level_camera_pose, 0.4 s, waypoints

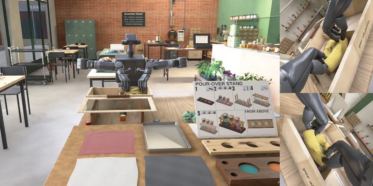R -109 499 1949, 1 99 -15, 55 -13 -83, 0, tips 19 42 123, 22 57 127, 8 51 126, -12 47 121, -27 49 109. L 18 500 1958, 0 99 -16, 51 13 85, 0, tips 15 -50 120, 23 -60 127, 4 -48 122, -13 -48 122, -28 -51 109. Base. Camera 1391, 0 26 97, 100 0 0
R473625737501599485555487417000t500500500i500500500m500500500r500500500l500500500 L505625739500599484551513585000t500500500i500500500m500500500r500500500l500500500 B500500500

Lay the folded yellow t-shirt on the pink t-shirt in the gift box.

R472626739501599483555485418000t502536477i497472487m496488493r500500501 L505627742500598483551515585000t505473483i496528487m500505498
